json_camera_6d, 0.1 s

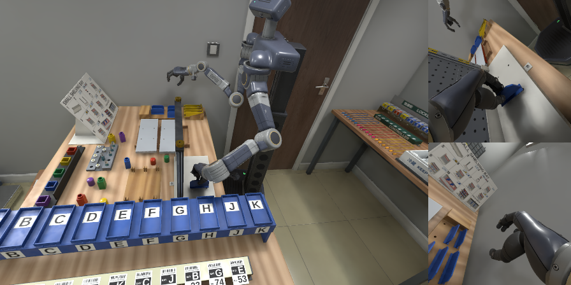R -275 -414 1412, -50 48 72, -86 -37 -35, 53, tips 15 13 124, 24 81 125, 6 81 125, -10 40 66, -22 39 59. L -68 183 965, -40 72 57, 12 66 -74, 0, tips 15 -42 124, 24 -55 125, 8 -55 125, -9 -40 60, -19 -36 59. Base. Camera 1610, 10 -79 -61
{"right": {"position": [-0.275, -0.414, 1.412], "rotation": [-0.099, 0.795, -0.598, -0.858, -0.373, -0.354], "gripper": 0.053, "thumb": [0.015, 0.013, 0.124], "index": [0.024, 0.081, 0.125], "middle": [0.006, 0.081, 0.125], "ring": [-0.010, 0.040, 0.066], "little": [-0.022, 0.039, 0.059]}, "left": {"position": [-0.068, 0.183, 0.965], "rotation": [0.910, 0.225, 0.349, 0.123, 0.656, -0.745], "gripper": 0.000, "thumb": [0.015, -0.042, 0.124], "index": [0.024, -0.055, 0.125], "middle": [0.008, -0.055, 0.125], "ring": [-0.009, -0.040, 0.060], "little": [-0.019, -0.036, 0.059]}, "base": [0.000, 0.000, 0.000]}

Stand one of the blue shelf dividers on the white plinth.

{"right": {"position": [-0.275, -0.414, 1.412], "rotation": [-0.099, 0.795, -0.599, -0.857, -0.373, -0.354], "gripper": 0.053, "thumb": [0.015, 0.014, 0.124], "index": [0.024, 0.081, 0.125], "middle": [0.006, 0.081, 0.125], "ring": [-0.010, 0.041, 0.066], "little": [-0.021, 0.039, 0.058]}, "left": {"position": [-0.068, 0.188, 0.970], "rotation": [0.915, 0.209, 0.346, 0.133, 0.653, -0.745], "gripper": 0.000, "thumb": [0.019, -0.069, 0.111], "index": [0.021, -0.041, 0.119], "middle": [0.005, -0.042, 0.119], "ring": [-0.010, -0.040, 0.060], "little": [-0.019, -0.037, 0.059]}, "base": [0.000, 0.000, 0.000]}
